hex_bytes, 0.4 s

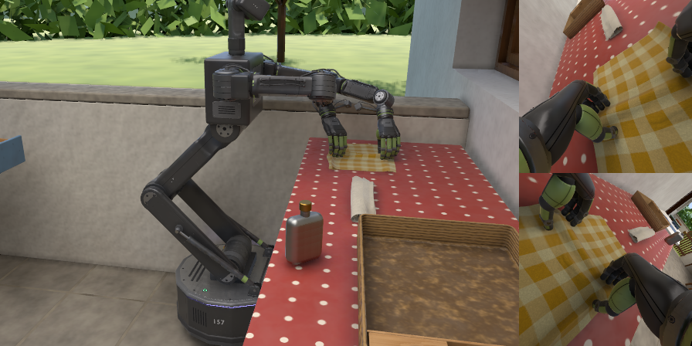R 306 549 1792, 1 100 -3, 35 -3 -94, 41, tips 15 9 124, 21 66 125, 4 64 125, -13 69 121, -27 69 109. L 473 549 1764, 0 100 -3, -1 3 100, 42, tips 14 -11 124, 21 -67 125, 4 -67 125, -12 -65 122, -27 -74 110. Base. Camera 565, 0 33 94, 100 -1 0

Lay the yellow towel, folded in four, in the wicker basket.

7E18347FD800800800C747FA80180C8017B68028007AC8028007C28007FF7B18008097C0804800800800A798008008007FF83F80480084480480085F7F47FE851800800800800
